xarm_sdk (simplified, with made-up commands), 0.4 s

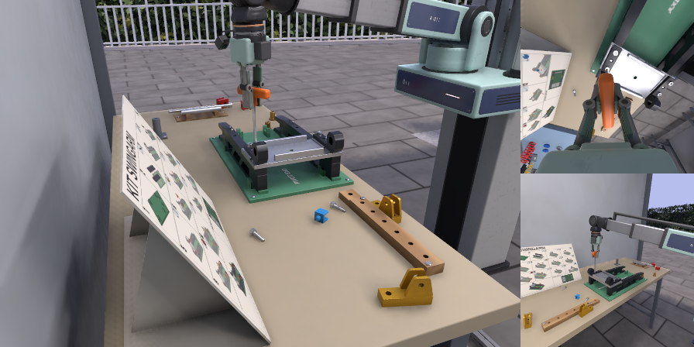R 757 175 1018, -1 2 -100, -88 -48 0, 16. Base. Camera 1010 989 1237, -28 -86 -43, -95 32 -3
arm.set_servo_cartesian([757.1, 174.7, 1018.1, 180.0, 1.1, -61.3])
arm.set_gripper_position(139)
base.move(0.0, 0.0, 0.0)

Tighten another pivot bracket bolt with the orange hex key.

arm.set_servo_cartesian([759.2, 178.3, 1017.2, 180.0, 1.2, -4.6])
arm.set_gripper_position(0)
base.move(0.0, -0.1, 0.0)
